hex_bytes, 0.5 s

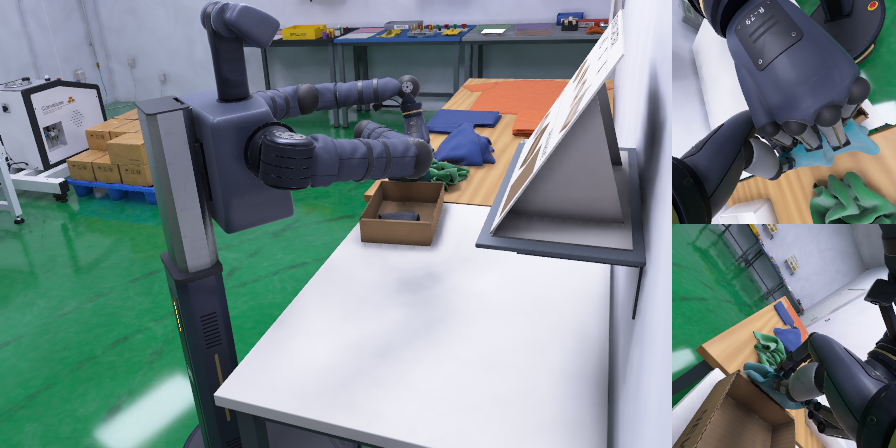R 121 628 1776, 36 89 29, 17 -37 91, 4, tips 15 33 125, 22 51 126, 4 52 126, -13 47 122, -28 49 109. L 207 627 1753, 29 90 31, 17 -37 91, 5, tips 13 -30 125, 21 -49 125, 4 -51 125, -13 -47 122, -28 -49 109. Base. Camera 1575, -3 42 91, 100 8 0

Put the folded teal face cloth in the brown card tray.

83464382183D88D82CFFF80080080080080080080080080080080080080080080082C64A82F850897846FFF800800800800800800800800800800800800800800800800800800
